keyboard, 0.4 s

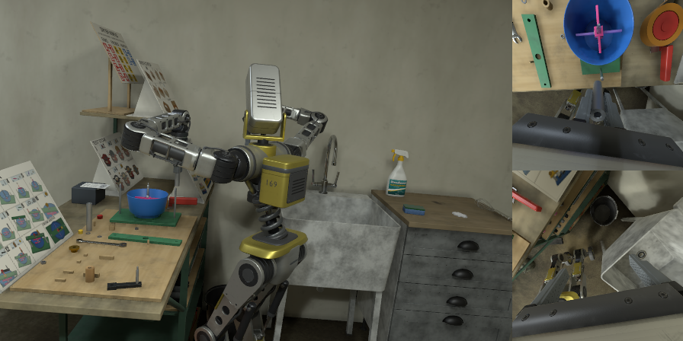R 18 282 1916, 0 100 0, 56 0 83, 110. L -285 345 1575, 1 100 0, 27 0 96, 19. Base. Camera 580, 2 20 98, 100 -9 0

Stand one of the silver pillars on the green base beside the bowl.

L> a5 f8 w10 x19
